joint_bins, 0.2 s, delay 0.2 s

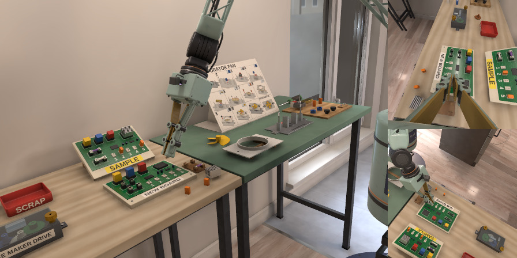R joints 51 37 117 78 25 55, 624 -519 90, 51 1 -86, 2 -100 -1, 5. Torso joints 119. Base. Camera 1129 230 446, -60 -74 -31, -75 65 -8

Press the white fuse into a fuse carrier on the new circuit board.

117 133 114 115 125 152 0 128 128 128 128
